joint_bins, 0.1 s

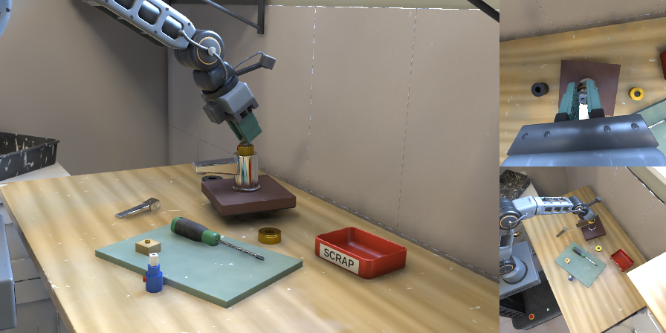R joints -9 22 98 -1 25 1, 623 92 1015, 56 9 -82, 15 -99 0, 15. Torso joints 468. Camera 154 -977 1244, 39 89 -25, 92 -40 2

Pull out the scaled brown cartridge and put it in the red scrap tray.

128 128 128 128 128 128 23 128
